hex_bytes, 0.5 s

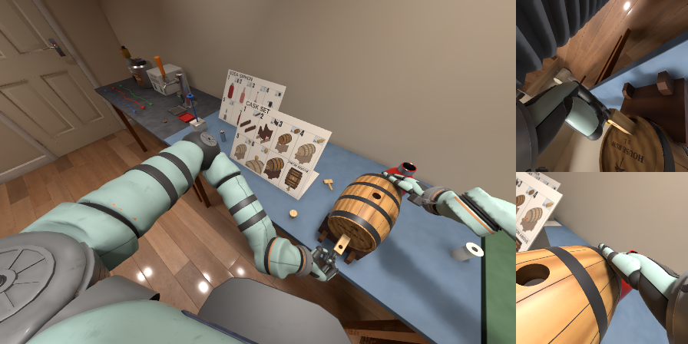R 379 445 294, -32 91 25, 40 -11 91, 0, tips 55 79 68, 21 65 87, 4 68 93. L 197 504 141, 83 18 52, -31 -64 70, 0, tips 18 -37 67, 14 -41 105, 5 -37 63. Base. Head 18 45. Camera 633, -2 75 66, 100 2 0

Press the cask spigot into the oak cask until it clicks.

7CA89B7E8800800800FFF7EC80D8017FA81981080080F7FF7F47D577C800800800FFF8008008007FE7F2801800800800800800800800800
